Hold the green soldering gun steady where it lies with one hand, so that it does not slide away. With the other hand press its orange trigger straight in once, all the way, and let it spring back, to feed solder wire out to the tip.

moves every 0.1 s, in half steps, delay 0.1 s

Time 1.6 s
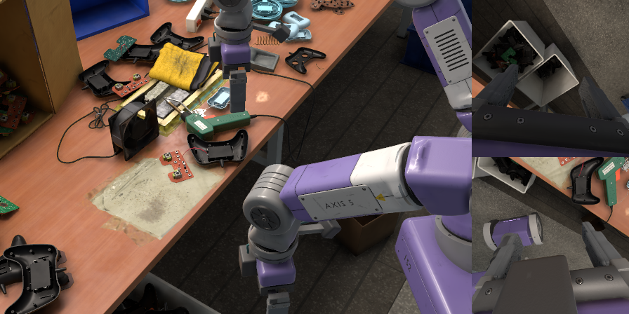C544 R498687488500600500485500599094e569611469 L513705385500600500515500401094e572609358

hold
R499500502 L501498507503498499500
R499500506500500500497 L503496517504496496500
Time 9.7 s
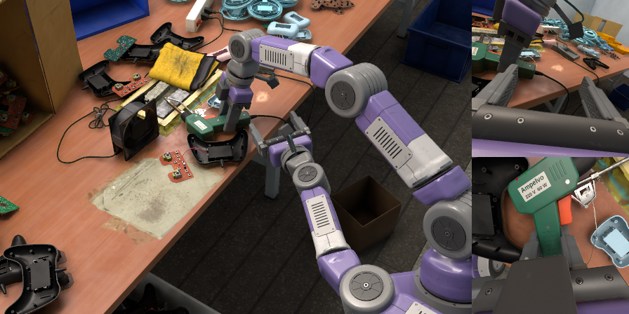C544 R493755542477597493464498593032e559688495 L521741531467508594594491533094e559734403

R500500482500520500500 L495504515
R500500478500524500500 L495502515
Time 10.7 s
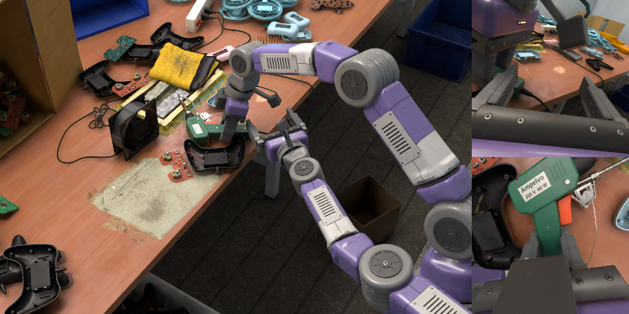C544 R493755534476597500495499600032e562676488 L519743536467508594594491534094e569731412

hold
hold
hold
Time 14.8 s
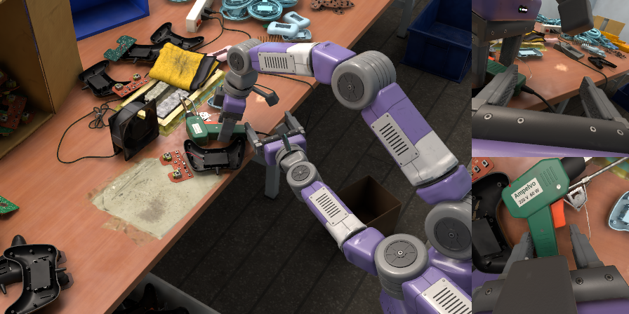C544 R491754536476597502501498600058e560678488 L518746536467507594594493534094e577731418

R480502499500504500500
R485502499500504500500
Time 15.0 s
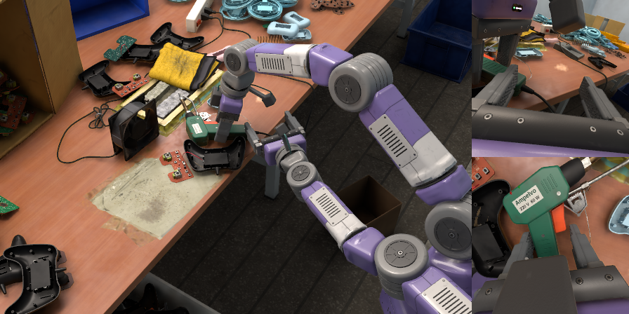C544 R489755536476597502501499600058e559678488 L518746536467507594594493534094e577731418

R491502500 L500510500500500496500
hold
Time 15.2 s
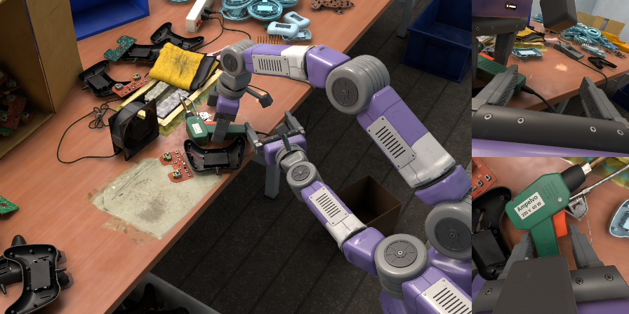C544 R488755535476597502503498600058e558680488 L518746536467507594594493534094e577731418

hold
hold
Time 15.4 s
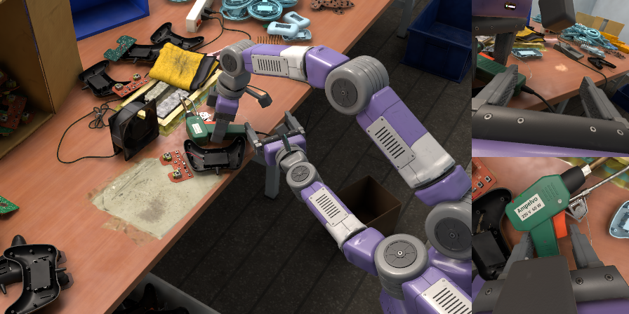C544 R488755536476597502503498600058e557680488 L518746536467507594594493534094e577731418

hold
hold
R499502502
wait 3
R504502502500500500494
R505502503500502500489
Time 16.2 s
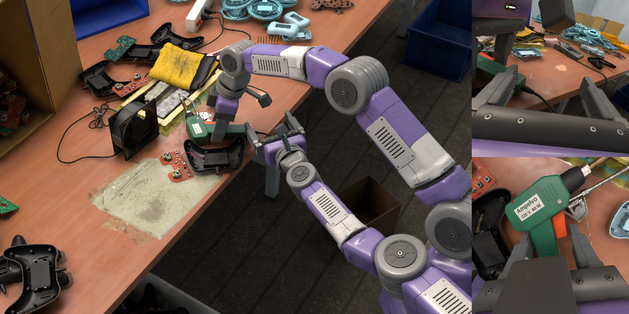C544 R488755536476597502503498600058e557680488 L518746536467507594594493534094e577731418

R504502502500504500500
R501502498500504500484
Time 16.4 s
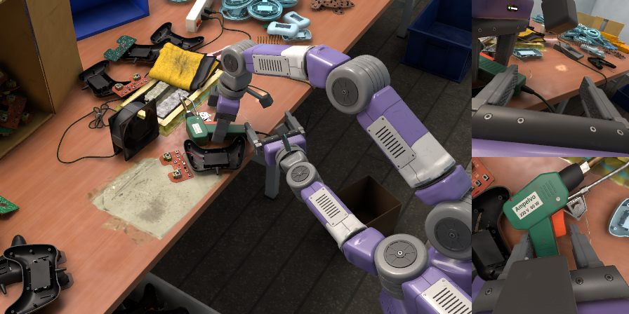C544 R488755536476597503504498600057e558680488 L518746536467507594594493534094e577731418

R500500496500506500500
R499500497500506500490
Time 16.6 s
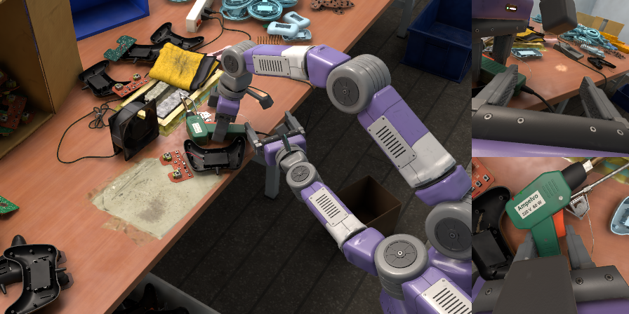C544 R488755535476597503506499600045e558679488 L518746536467506594594493533094e577731418

R499500497500506500490
R498500499500504500490
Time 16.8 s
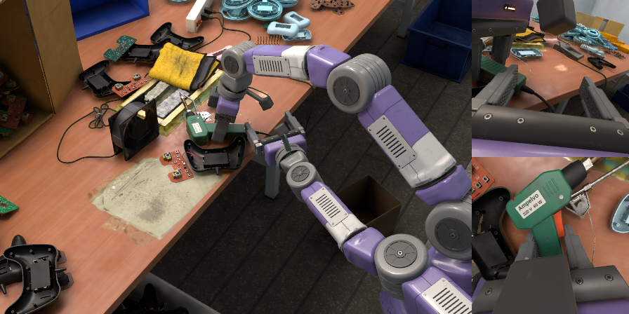C544 R488755535476597503508499600042e558678487 L518746536467507594594493534094e577731418

R499500497500502500490
R499500497500500500490
hold
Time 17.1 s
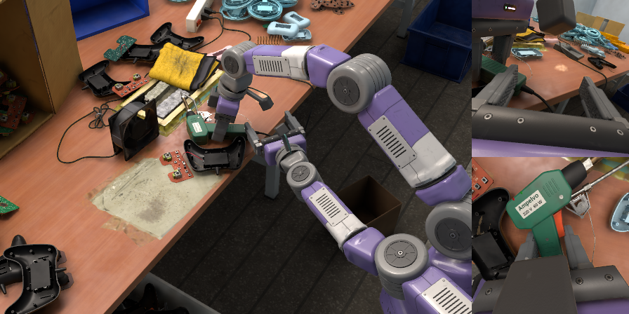C544 R488755535476597504509498600042e558678487 L518746536466507594594493534094e577731418

hold
R499502502
hold
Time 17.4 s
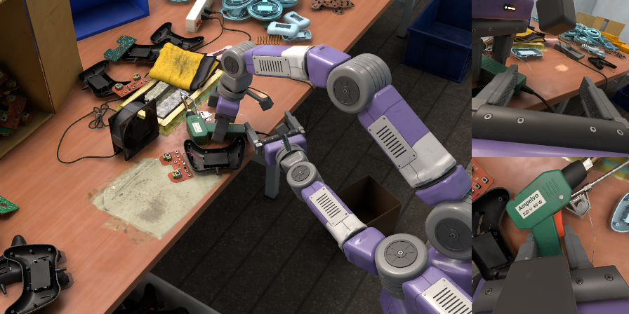C544 R488755535476597504509499600042e558678487 L518746536466507594594493534094e577731418

hold
hold
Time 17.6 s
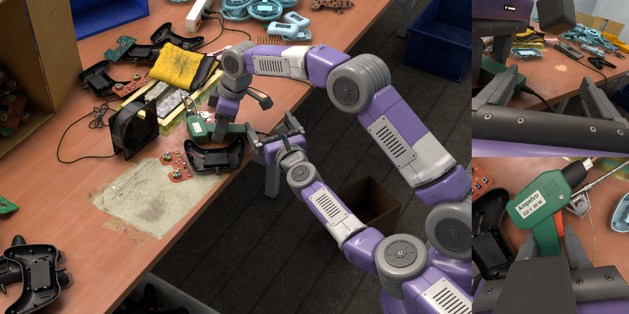C544 R488755535476597503509499600042e558679487 L518746536467507594594493534094e577731418

R500500500502500501516
hold
R500502500500500500500
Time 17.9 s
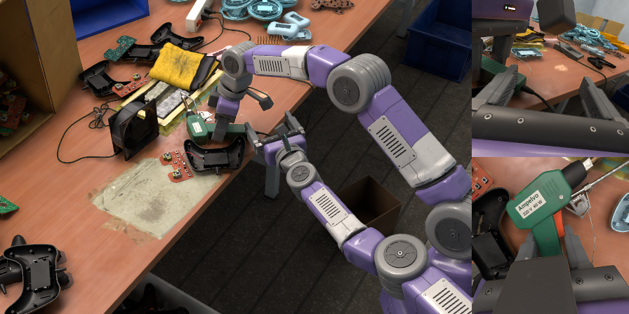C544 R488755535476597504509498600042e558678487 L518746536467507594594493534094e577731418

hold
hold
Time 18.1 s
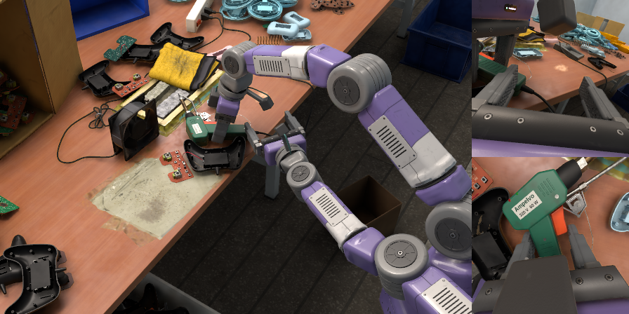C544 R489755535476597504509499600058e558678487 L518746536467507594594493534094e577731418

hold
R499500502
R499500502500496500500
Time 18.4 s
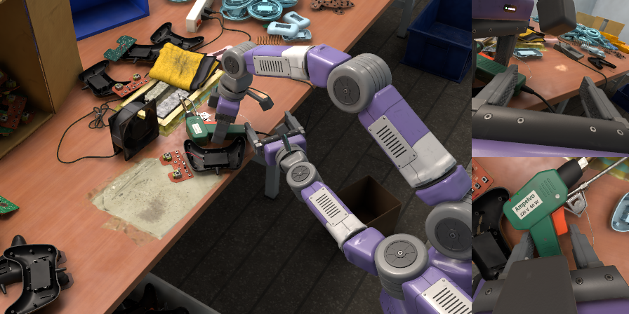C544 R489755535476597504509498600058e558678487 L518746536467507594594493534094e577731418

R498500504500494500500
R497502505500492500500
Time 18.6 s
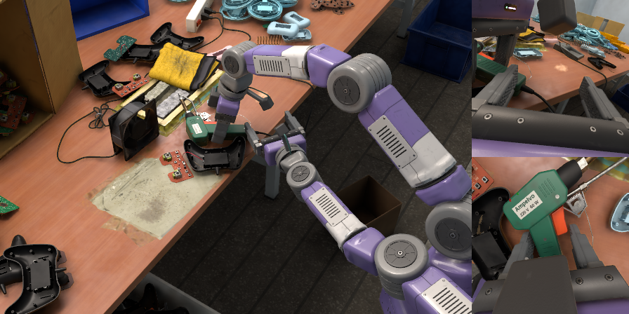C544 R489755535476597503508498600058e558678487 L518746536467507594594493534094e577731418

R500502504500494500500
R501502503
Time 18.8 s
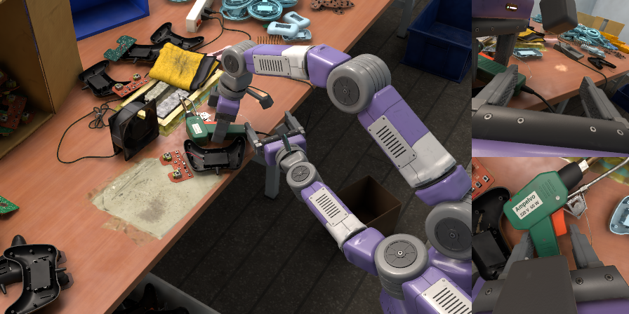C544 R488755536476597503505498600058e558679488 L518746536467507594594493534094e577731418

R502502501500498500500
R509502500
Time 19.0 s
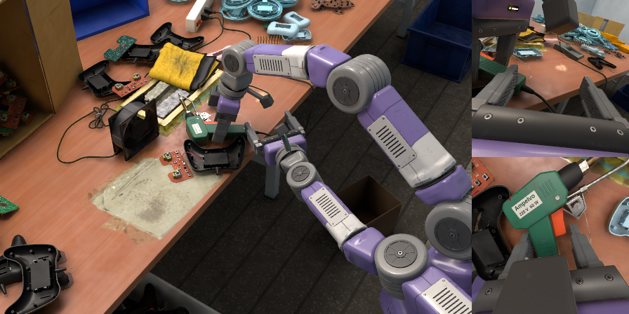C544 R488755536476597503504498600058e558679488 L518746536467507594594493534094e577731418

R515502501500496500500
R517500502
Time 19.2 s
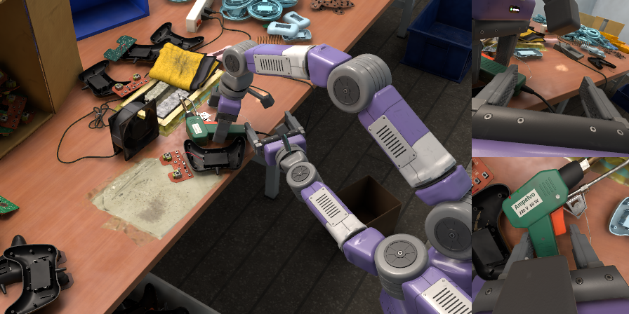C544 R489755536476597502503498600058e559679488 L518746536467507594594493534094e577731418

R516500499500496500492
R513502497
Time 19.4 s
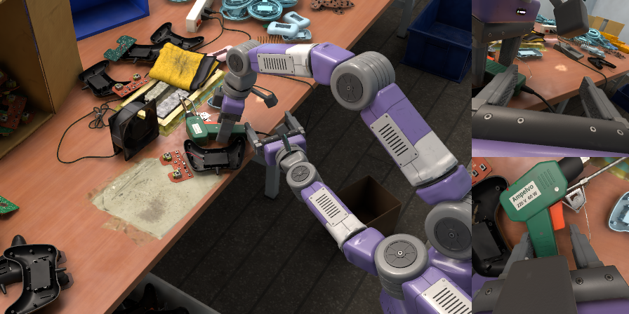C544 R491755536476597502502498600058e560677488 L518746536467507594594493534094e577731418

R509502496499498497487
R505500494
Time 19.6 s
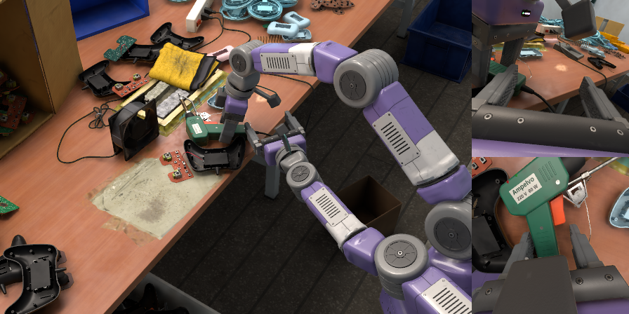C544 R493755535476597502500498600056e562676488 L518746536467507594594493534094e577731418

R502498492500498500500
hold
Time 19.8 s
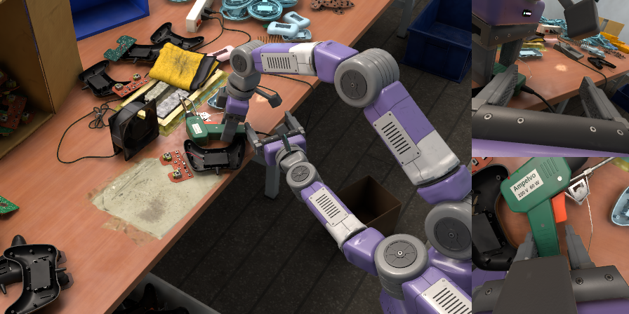C544 R493755535477597501500498600045e562675488 L518746536467507594594493534094e577731418

hold
hold
